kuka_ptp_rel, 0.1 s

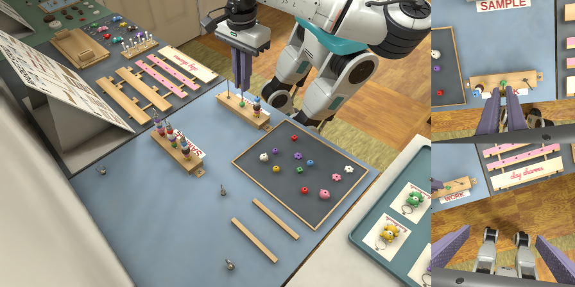R joints 105 0 -78 88 104 -102 90, 367 68 262, 0 0 -100, 0 -100 0, 128. L joints 63 56 -58 107 79 -103 72, 441 293 99, 0 0 -100, 45 -89 0, 11. Torso joints 345. Base. Camera 649 843 565, -13 -63 -77, -95 30 -8

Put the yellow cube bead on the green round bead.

R: PTP_REL {A1 0.00, A2 0.03, A3 0.01, A4 0.06, A5 0.01, A6 0.00, A7 0.03}
L: PTP_REL {A1 -1.09, A2 -0.07, A3 -0.44, A4 -0.21, A5 -0.97, A6 1.20, A7 -0.21}
L: GRIP(7.5)
